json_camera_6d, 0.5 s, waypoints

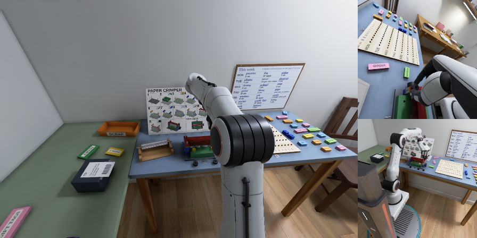R 208 68 755, -1 84 54, 94 19 -28, 8, tips 22 45 176, 22 86 178, 9 62 97, -14 58 85, -30 57 77. Base. Camera 577, 0 -84 -54
{"arm": {"position": [0.208, 0.068, 0.755], "rotation": [0.344, -0.506, 0.791, 0.939, 0.192, -0.285], "gripper": 0.008, "thumb": [0.022, 0.045, 0.176], "index": [0.022, 0.086, 0.178], "middle": [0.009, 0.062, 0.097], "ring": [-0.014, 0.058, 0.085], "little": [-0.030, 0.057, 0.077]}, "base": [0.000, 0.000, 0.000]}

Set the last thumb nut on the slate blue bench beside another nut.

{"arm": {"position": [0.208, 0.065, 0.752], "rotation": [0.067, -0.543, 0.837, 0.998, 0.042, -0.052], "gripper": 0.000, "thumb": [0.022, 0.056, 0.173], "index": [0.024, 0.073, 0.174], "middle": [0.009, 0.062, 0.090], "ring": [-0.015, 0.059, 0.080], "little": [-0.030, 0.059, 0.073]}, "base": [0.000, 0.000, 0.000]}
